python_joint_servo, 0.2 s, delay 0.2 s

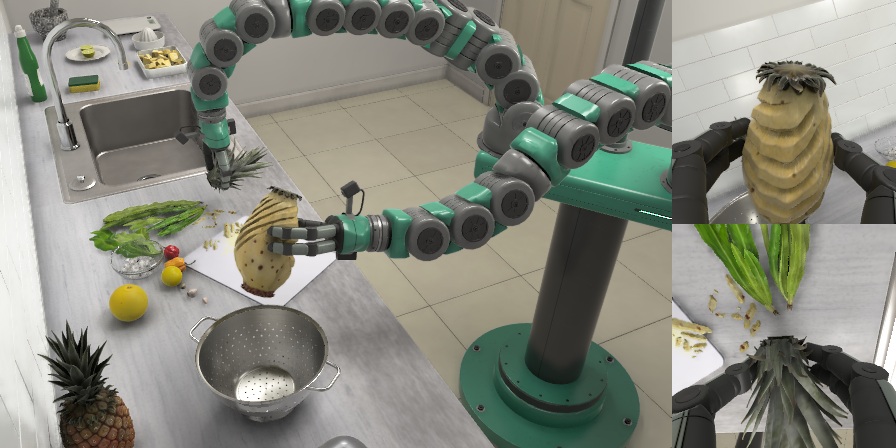R joints 67 20 -14 7 13 29 83, 550 -736 882, -1 0 -100, -58 -81 1, 41, tips 0 -29 144, 12 24 146, -12 34 146. L joints -26 23 -4 14 -21 -16 87, 860 -378 1053, 65 -74 16, -65 -65 -38, 73, tips 0 49 145, 12 -38 147, -12 -43 146. Camera 1517 99 1645, -71 -40 -58, -48 87 -1
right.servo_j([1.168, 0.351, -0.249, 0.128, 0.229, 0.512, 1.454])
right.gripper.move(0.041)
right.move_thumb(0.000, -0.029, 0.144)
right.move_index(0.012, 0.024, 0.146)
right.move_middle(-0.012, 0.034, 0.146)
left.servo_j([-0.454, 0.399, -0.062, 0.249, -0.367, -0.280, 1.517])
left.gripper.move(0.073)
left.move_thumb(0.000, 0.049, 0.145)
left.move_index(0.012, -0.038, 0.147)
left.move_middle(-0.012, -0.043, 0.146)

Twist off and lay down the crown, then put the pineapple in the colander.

right.servo_j([1.161, 0.357, -0.247, 0.142, 0.227, 0.489, 1.448])
right.gripper.move(0.026)
right.move_thumb(0.000, -0.001, 0.134)
right.move_index(0.012, -0.006, 0.135)
right.move_middle(-0.012, 0.010, 0.138)
left.servo_j([-0.532, 0.397, 0.001, 0.209, -0.185, -0.148, 1.637])
left.gripper.move(0.058)
left.move_thumb(0.000, 0.013, 0.139)
left.move_index(0.012, -0.015, 0.141)
left.move_middle(-0.012, -0.019, 0.143)
